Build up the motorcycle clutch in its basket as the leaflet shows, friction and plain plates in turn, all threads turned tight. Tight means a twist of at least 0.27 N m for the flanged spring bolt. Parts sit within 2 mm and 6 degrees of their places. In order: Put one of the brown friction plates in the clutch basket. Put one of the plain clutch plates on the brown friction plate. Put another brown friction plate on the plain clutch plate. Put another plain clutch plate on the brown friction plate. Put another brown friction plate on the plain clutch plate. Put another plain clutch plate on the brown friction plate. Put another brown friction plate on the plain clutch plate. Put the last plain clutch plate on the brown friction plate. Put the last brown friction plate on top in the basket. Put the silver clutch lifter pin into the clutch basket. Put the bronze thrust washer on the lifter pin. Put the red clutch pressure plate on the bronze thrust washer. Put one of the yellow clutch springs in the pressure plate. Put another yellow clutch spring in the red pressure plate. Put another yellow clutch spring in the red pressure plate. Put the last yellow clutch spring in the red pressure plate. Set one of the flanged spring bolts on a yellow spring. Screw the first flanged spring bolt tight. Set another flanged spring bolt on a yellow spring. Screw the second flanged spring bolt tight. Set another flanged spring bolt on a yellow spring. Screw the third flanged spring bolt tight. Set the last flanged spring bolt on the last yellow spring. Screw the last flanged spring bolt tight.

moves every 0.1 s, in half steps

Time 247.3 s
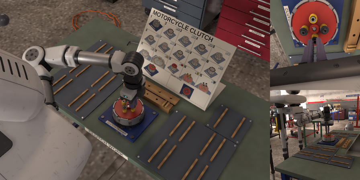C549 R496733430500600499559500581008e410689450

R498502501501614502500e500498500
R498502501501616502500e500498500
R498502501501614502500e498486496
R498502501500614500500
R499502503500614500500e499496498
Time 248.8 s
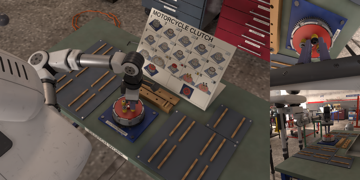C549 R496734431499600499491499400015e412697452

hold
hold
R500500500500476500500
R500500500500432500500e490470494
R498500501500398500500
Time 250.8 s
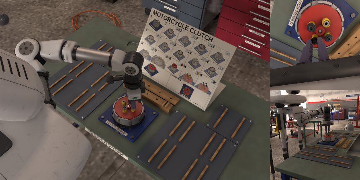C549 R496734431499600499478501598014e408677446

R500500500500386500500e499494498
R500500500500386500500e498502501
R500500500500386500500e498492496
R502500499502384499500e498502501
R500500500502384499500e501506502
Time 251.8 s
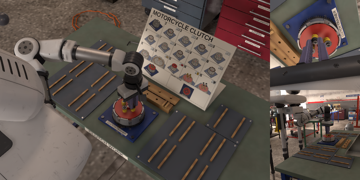C549 R496734431500600499426499433014e408675445

R500500500500410500500e498462483
R500500500500454500500
R500500500
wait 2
R500500500500500500486
hold
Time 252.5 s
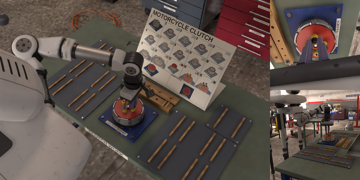C549 R496734431499600499450499414014e408670443

hold
hold
hold
hold
R500500500500526500500
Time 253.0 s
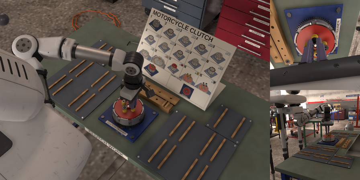C549 R496734431499600499450499414009e408670443

R500500500500570500500
R500500500500602500500e500550522
R500500500500612500500
R500500500500612500500
R500500500500612500500e509552518
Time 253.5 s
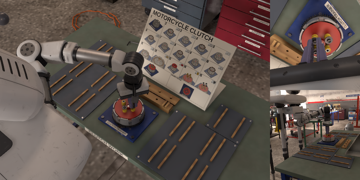C549 R496734431500600499402500480009e408680448

R500500500498614501500
R500500500498614501500
R500500500500614500500e506528508
R500500500500614500500e501506502
R500500500500614500500e497498499
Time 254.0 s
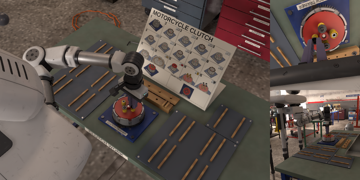C549 R496734431500600499433500574009e410689450

R500500500500614500500e495494498
R500500500500614500500
R500500500500614500500e500500500
R500500500500614500500
R500500500500612500500e499494498
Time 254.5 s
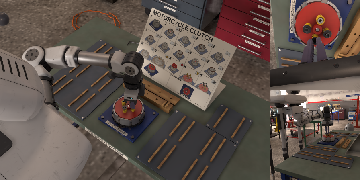C549 R496734431500600499530501595009e410690451

R500500500500614500500e499496498
R500500500500614500500e500500500
R498500501501614502500e500498500
R498502501500614500500e500502500
R500500500500614500500e499494498
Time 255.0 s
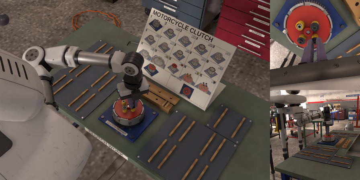C549 R496734431500600499597500523009e410690450

R500500500501614502500
R500500500501614502500e498498501
R500500500500614500500e500500500
R500500500500614500500e498488496
R500500500500614500500e497498499
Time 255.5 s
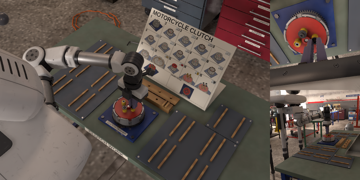C549 R496734431500600499569500428009e410689450

R500502500500612500500
R500502500500614500500
R500502500500590500510
R500502500500544500505
R500500500501512502500
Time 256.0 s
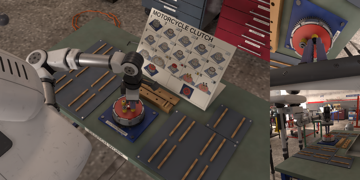C549 R496734431500600499495499400009e411695452

hold
R500500500
hold
R500500500499474498500
R500500500499430498500
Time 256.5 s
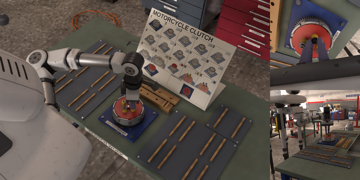C549 R496734431500600499501499400014e411695452

R500500500500398500500
R500500500500388500500e491450487
R500500500500386500500
R498498501500386500500
R500498500500386500500
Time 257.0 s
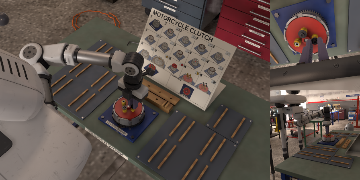C549 R496734431500600499584500446014e409683449

R500500500500386500500
R500500500500386500500e495464487
R500500500500386500500e496482493
R500500500499386498500e498506501
R500500500501384497500e497502499
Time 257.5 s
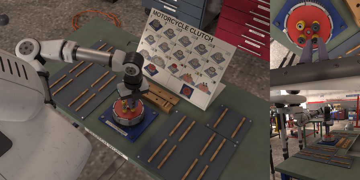C549 R496734431499600499589501545014e408677446

R500500500502384499500e501504502
R500500500500386500500e502496499
R500500500500386500500e501504502
R500500500500386500500e499496498
R500500500499386498500e502502499
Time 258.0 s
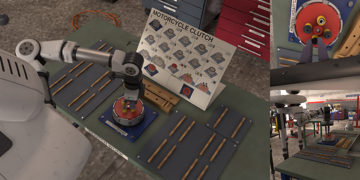C549 R496734431499600499506501600014e408677446

R500500500500386500500e496494497
R500500500500386500500e500500500
R500500500500386500500e500500500
R500500500502386499500e500510504
R500500500502384499500e502498499
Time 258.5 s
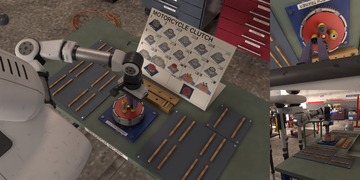C549 R496734431500600499417500555014e408677446

R500500500500384500500e503502501
R500500500500386500500e499494498
R500500500500386500500e498502501
R500500500500386500500e497488495
R500500500500386500500e499484494
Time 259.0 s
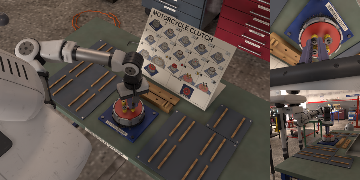C549 R496734431500600499410499456014e408676446

R500498500500386500500e500488496
R500500500500410500500
R500500500500454500500
R500500500
hold
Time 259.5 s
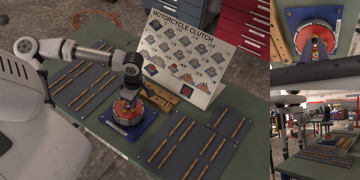C549 R496734431500600499453499412014e407673444

hold
R500504500
R500506500500500500486
R500506500
hold
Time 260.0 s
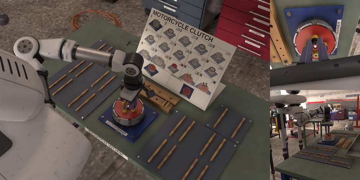C549 R496735431500600499453499412014e408673445

hold
hold
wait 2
R500506500
R500508500498508501500
R500512500498546501500e503532514
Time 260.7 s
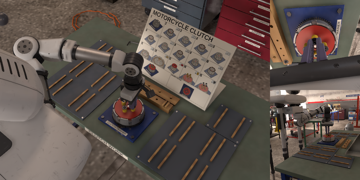C549 R496735431500600499451499413008e408673445

R500514500498588501500e504550521
R500514500498610501500e504556521
R500516500498616501500e506558520
R500518500498616501500
R500520500498616501500
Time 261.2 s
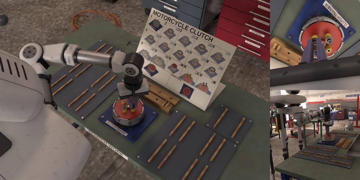C549 R496735431499600499401499486008e409685449

R499522498498616501500
R499524498498616501500
R499526498498616501500e500522504
R499528498498616501500e499520503
R499528498498616501500e498512501
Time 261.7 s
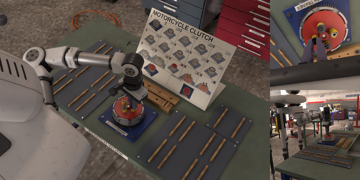C549 R496735431500600500438500578009e410691451

R497528499496618502500e500510500
R497528499497620504500
R498528501499618503500e501510502
R500528500498618501500e498510501
R497528499498618501500e496508500
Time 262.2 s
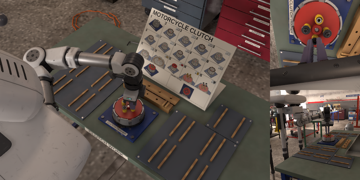C549 R497735431500600499536501593009e410691451

R498528501499618503500e498508501
R498528501498618501500e499520503
R498528501498618501500e496508500
R498528501498618501500e498510501
R499526503498618501500e497520504
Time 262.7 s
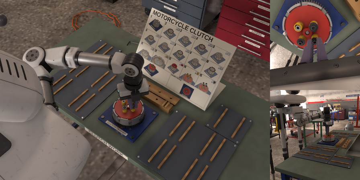C549 R496735430500600499599500516010e410691451

R499526503498618501500e496514502
R499524503500618500500e496518502
R499522503499618498500e493512499
R499522503497618499500e496510500
R502520504499610498500e499520503
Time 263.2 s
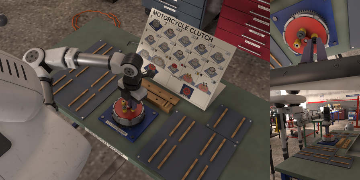C549 R496735430500600498563499423009e409692451

R505520504499572498500
hold
hold
hold
R506510504
